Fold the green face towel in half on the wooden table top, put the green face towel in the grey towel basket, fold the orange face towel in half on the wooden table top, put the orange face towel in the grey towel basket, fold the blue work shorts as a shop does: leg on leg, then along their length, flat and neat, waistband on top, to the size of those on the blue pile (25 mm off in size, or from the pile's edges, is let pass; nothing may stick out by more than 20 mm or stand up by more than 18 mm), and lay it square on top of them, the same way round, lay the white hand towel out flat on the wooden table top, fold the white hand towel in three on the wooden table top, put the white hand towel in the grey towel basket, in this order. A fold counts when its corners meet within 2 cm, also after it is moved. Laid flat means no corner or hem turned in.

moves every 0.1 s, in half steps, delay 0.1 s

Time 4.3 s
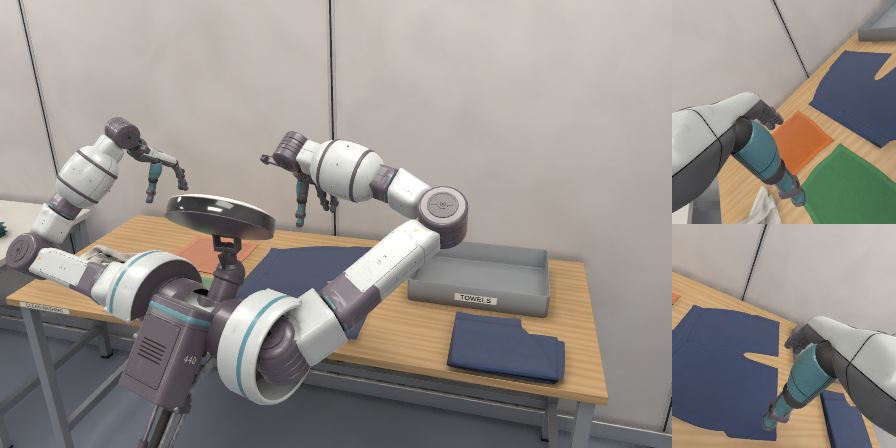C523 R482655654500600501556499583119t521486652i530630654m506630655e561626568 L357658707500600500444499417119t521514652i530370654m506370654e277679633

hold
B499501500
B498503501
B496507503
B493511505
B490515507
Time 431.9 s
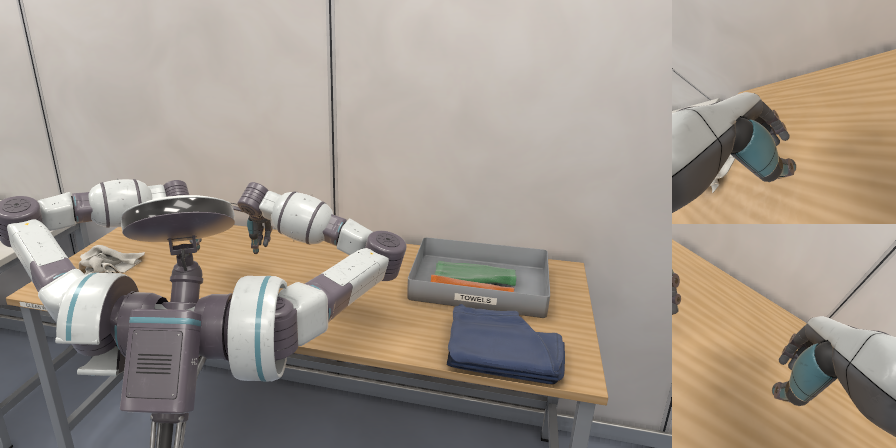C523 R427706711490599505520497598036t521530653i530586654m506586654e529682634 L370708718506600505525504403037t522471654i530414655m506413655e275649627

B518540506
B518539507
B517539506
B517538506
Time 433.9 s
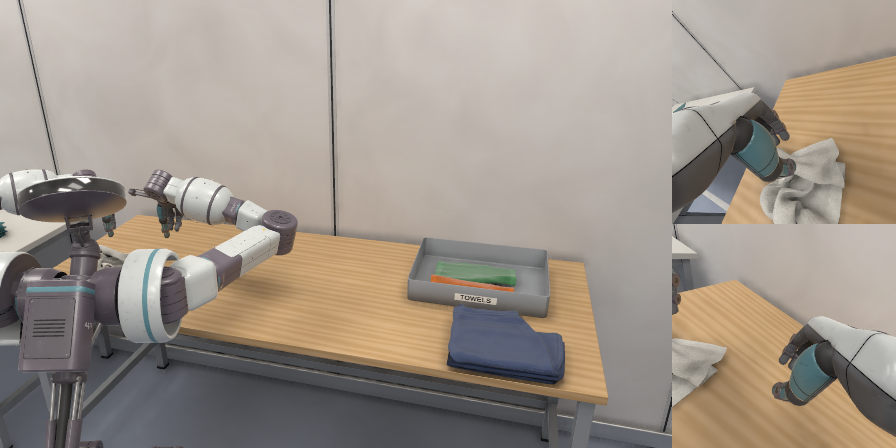C523 R342706745490599505512497599036t521530653i530586654m506586654e449682677 L286708747506600506532504405037t522471654i530414655m506413655e196649650

B510522503
B509521503
B509520503
B508519503
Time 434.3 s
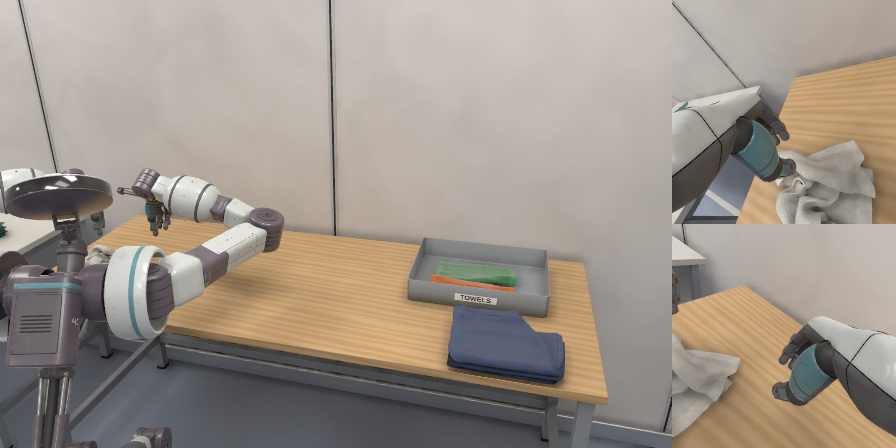C523 R329706750490599505511497599036t521530653i530586654m506586654e438682682 L273708752506600506533504406037t522471654i530414655m506413655e185649653

B508517503
B507516503
B507515502
B506513502
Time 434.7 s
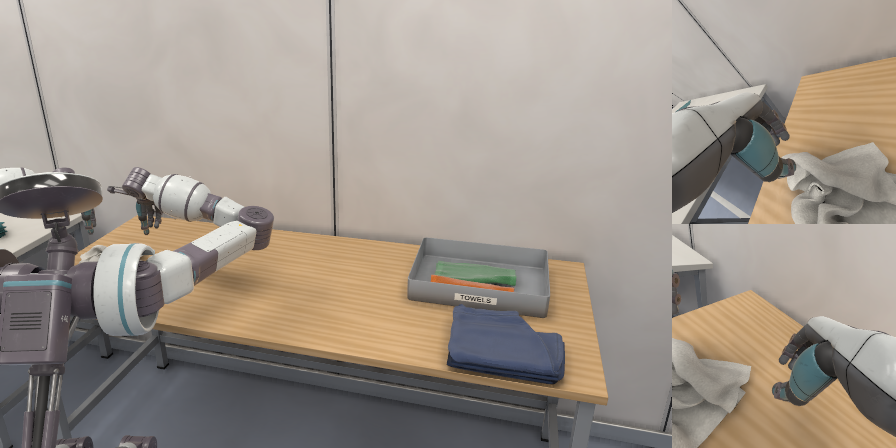C523 R320706753490599505510497599036t521530653i530586654m506586654e430682686 L263708754505600506534504406037t522471654i530414655m506413655e177649655

B505512502
B505511502
B504510501
B504508501
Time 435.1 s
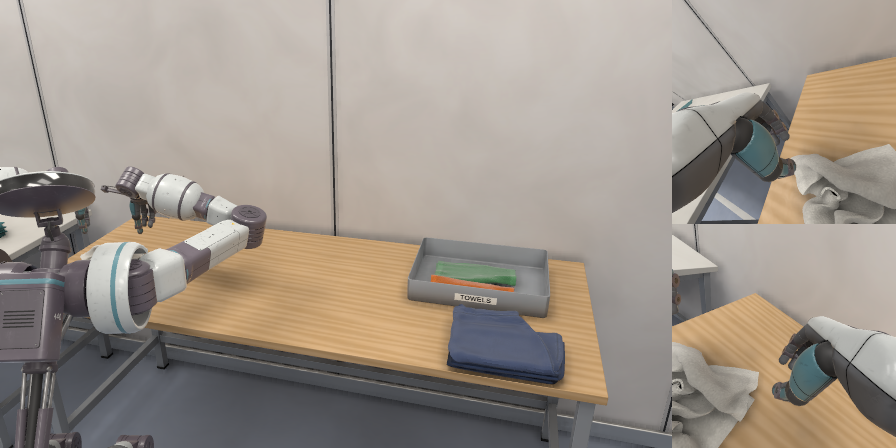C523 R314706755490599504510497599036t521530653i530586654m506586654e424682689 L257708756505600506534504406037t522471654i530414655m506413655e171649656

B503506501
B503505501
B502504501
B501503500
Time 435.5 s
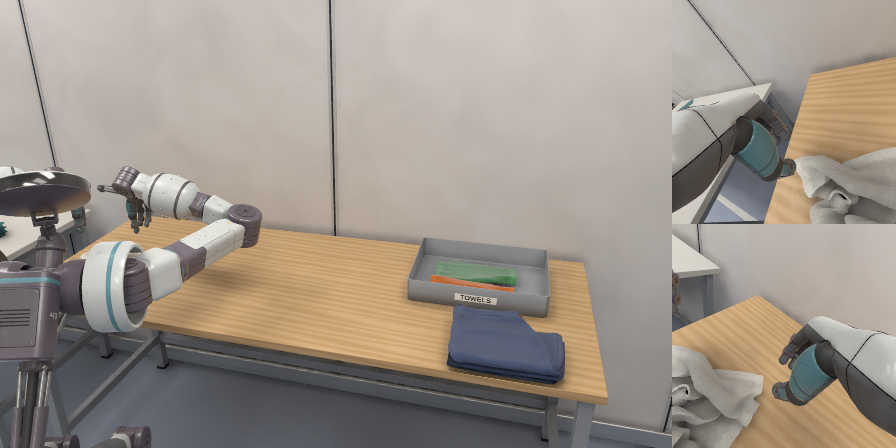C523 R310706756490599504509497599036t521530653i530586654m506586654e421682690 L254708757505600506535504406037t522471654i530414655m506413655e168649657

hold
hold
hold
hold
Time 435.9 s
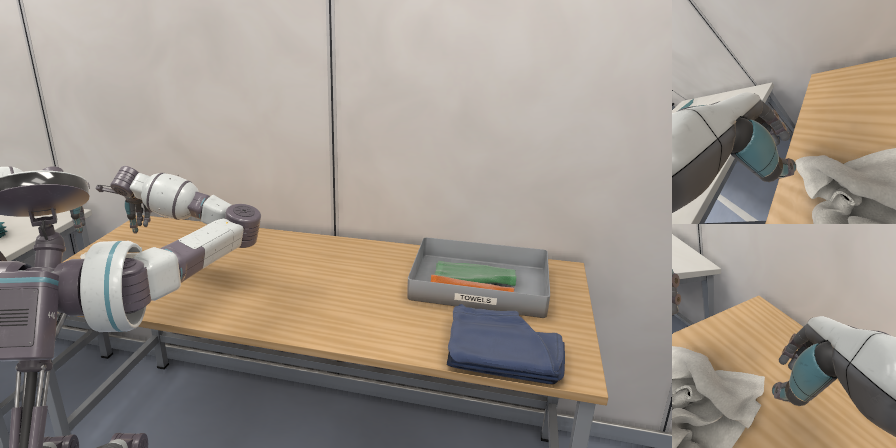C523 R310706756490599504509497599036t521530653i530586654m506586654e420682691 L253708757505600506535504406037t522471654i530414655m506413655e167649657

hold
R494508501499498502500 L500508500501500498500
R486518502498496503500t500501500i500499500m500499500 L501516498502502497500
R480530503498494506500 L502528497502504494500
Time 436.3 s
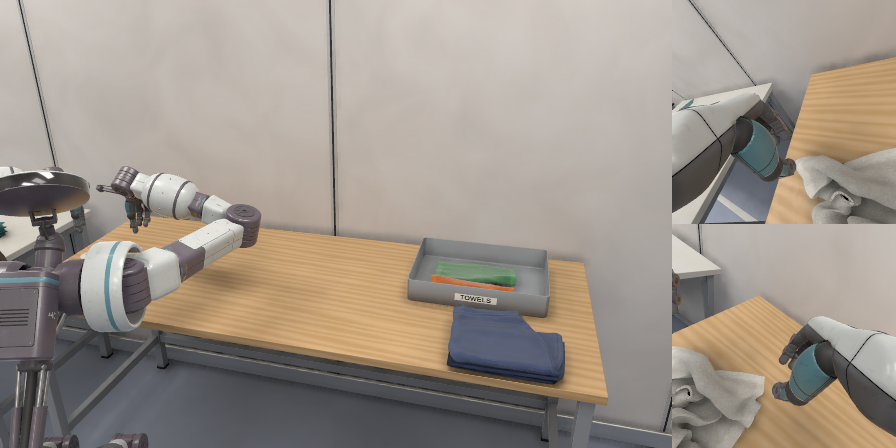C523 R310706756490599504509497599036t521530653i530586654m506586654e420682691 L253708757505600506535504406037t522471654i530414655m506413655e167649657

R476536505498492506500 L501536498504504491500
R476540505497490508500 L501542498504504491500
R478540503497490508500t500501500m500499500 L501542496504504491500
R486542502496490509500t500503499i500499500m499500500e508526493 L500542497504504491500
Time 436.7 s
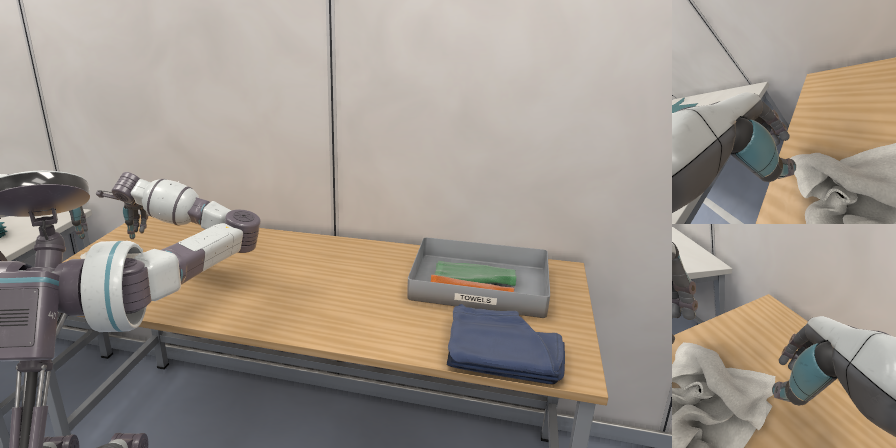C523 R304714757485599501503499600035t522530653i530585654m506586654e418687691 L254715757511599508532504405037t522471654i530414655m506413655e165653656

R492542501497492508500t500507499i500497500m500499500e511524491 L500544497504504491500
R496542502498494506500t499500500i500499500e509526491 L498544499503504492500
R497544500499496504500t500498500e509526491 L500542500
R500544500 L500544500
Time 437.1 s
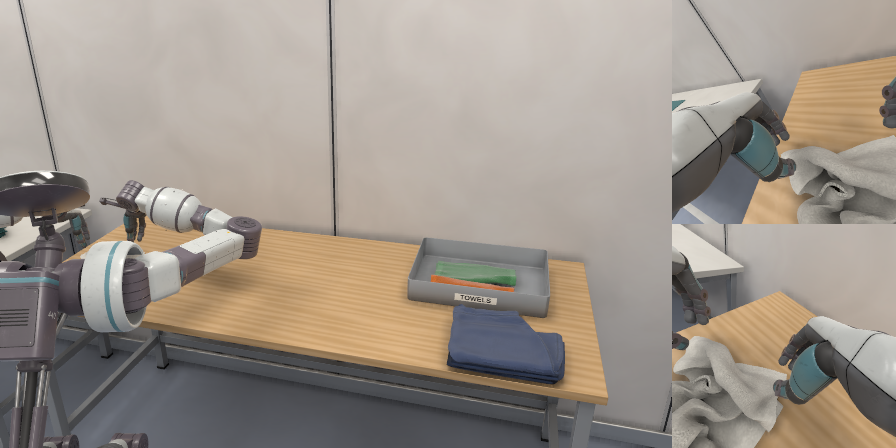C523 R302722757480598498497501600029t522535653i530583654m506585654e420693690 L254724756517598511530505405037t522471654i530414655m506413655e162658654

R500544500e504514495 L500544500501500498500e498526503
R498540499e502520494 L500542500e496526505
R500534500 L500538500
R500528497 L500528500
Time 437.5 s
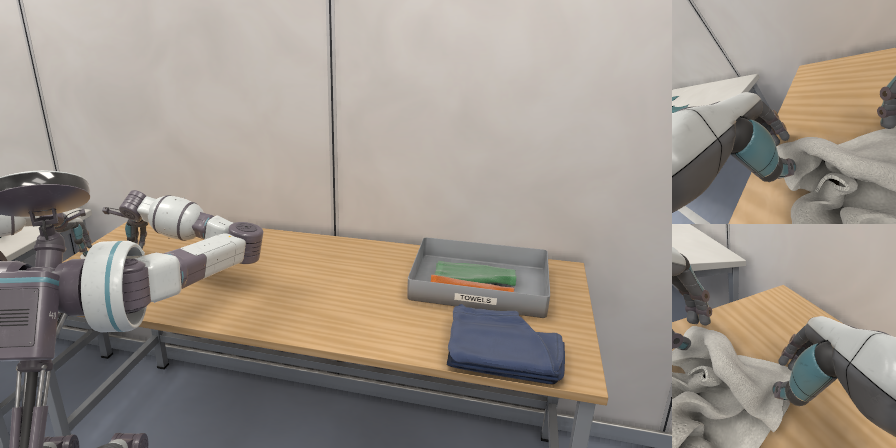C523 R302731758479598498497501600033t521531653i530584654m506584654e421697688 L254733757518598511529505405037t522471654i530414655m506413655e161663654

R500520500 L500520500
hold
hold
Rt500502500i500499500
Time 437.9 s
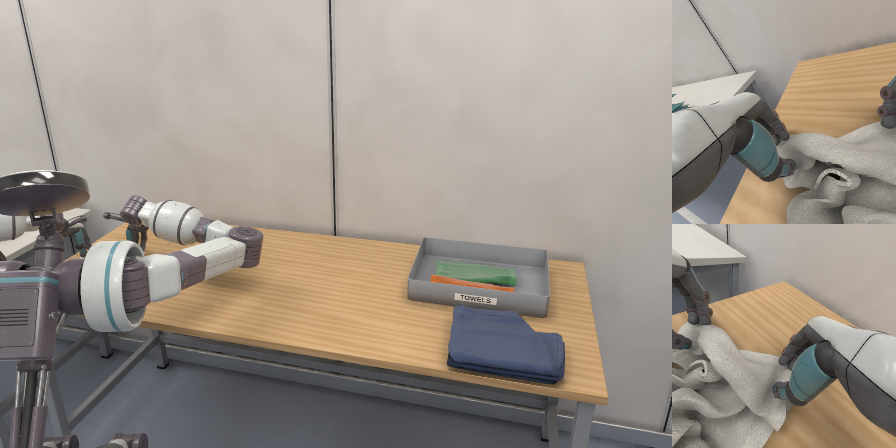C523 R302735757479598498497501600033t522531653i530584654m506584654e421699688 L254737756518598511529506405037t522471654i530414655m506413655e161665655

Rt500505500i500497500m500499500
R500504500t500507499i500496499m500498500 Li500500499
Rt500507499i500496499 Lm499501499
Rm500498500 Lt499500499
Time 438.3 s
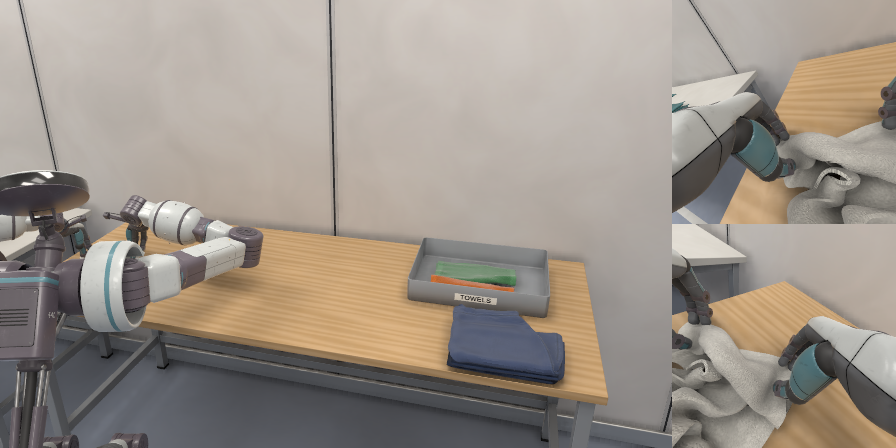C523 R302735757479598498497501600027t522535653i530581654m506583654e421699688 L254737756518598511529506405036t522471653i530414655m506413655e161665655

Rt500502500i500499500
hold
Rt499500500i500501501 Lt499500500
Rt499499500 L500504500
R500506500 L500506500t500496500i500502500
L500506500t501491499i499506499m501502500
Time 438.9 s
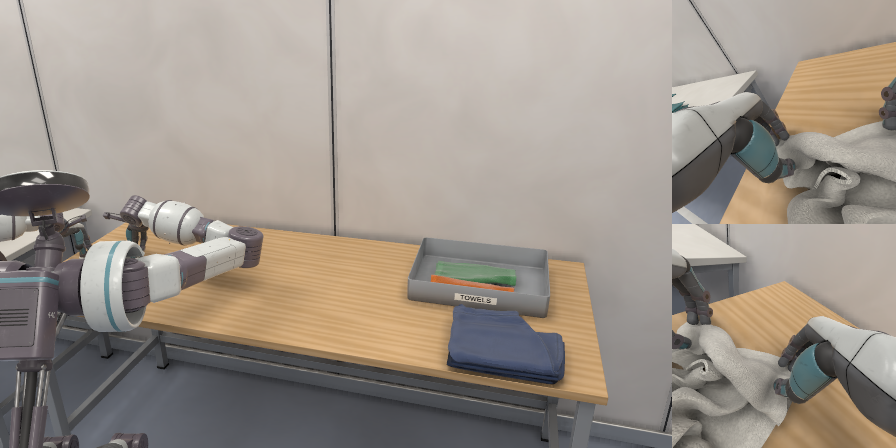C523 R302735757479598498497501600024t522537652i530580654m506582654e421700688 L254737756518598511529505405036t521470653i530414654m505414654e161665655

R501506498t499498501i500501500 L500506500t501485497i499509498m501505499
R500506497t499499501i500499500 L501506498t501486497i500509498m501506499
R500506497t500502500i500497499m500499500 Lt501489497i500507498m500505499
R500506497t500507498i500493498m500497499 L502504497m500504500
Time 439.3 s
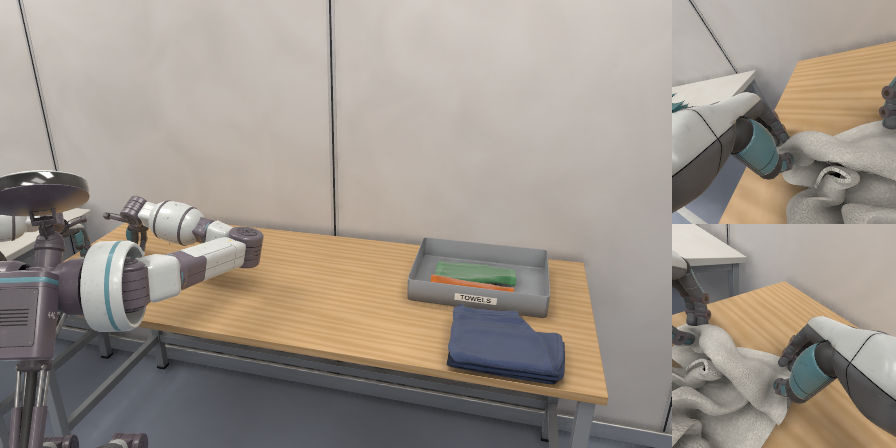C523 R302735757479598498497501600024t522537652i530581654m506582654e421700688 L254738756518598511529506405017t522458651i529422653m506418653e161665655

R501506496t501513497i500490498m500495499 Lt500496500i500504500m500504500
R501506496i500492498 L500504497t500498500
R500506497t500509498 L500504497t500497500i500503500m500503500
Rt500506498i500496499m500497499 Lt500496499i500504499m500503500
